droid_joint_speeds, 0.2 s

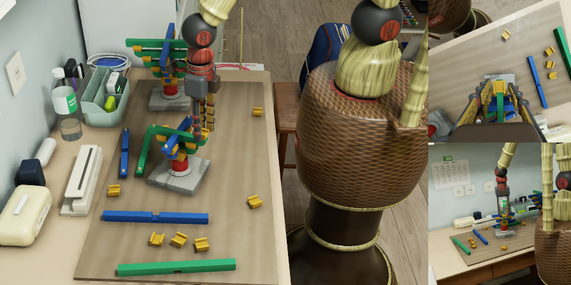R joints -15 5 38 103 0 34 -142, 488 122 203, -1 0 -100, 40 92 0, 41. Torso joints 265. Camera 493 1158 955, -3 -79 -61, -100 4 0

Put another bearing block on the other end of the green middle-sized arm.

[0.00, -0.05, -0.04, 0.02, 0.00, 0.07, 0.00, 0.69, 0.000]
